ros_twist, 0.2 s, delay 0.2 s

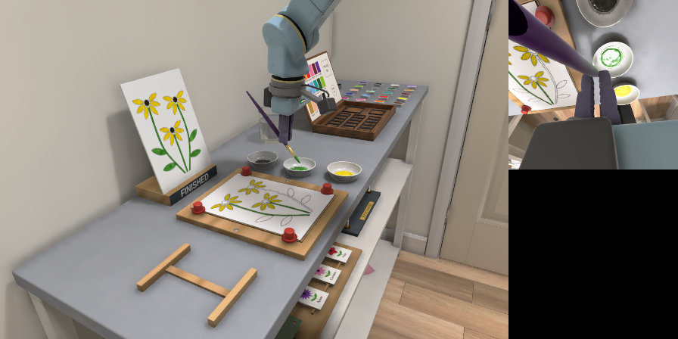R 616 45 91, 8 -1 -100, 0 -100 1, 7. Camera 304 664 355, 48 -76 -44, -86 -51 -5

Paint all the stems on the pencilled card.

twist: {linear: {x: -0.137, y: 0.216, z: -0.014}, angular: {x: 0.00, y: 0.00, z: 0.00}}
gripper: {position: 0.000}
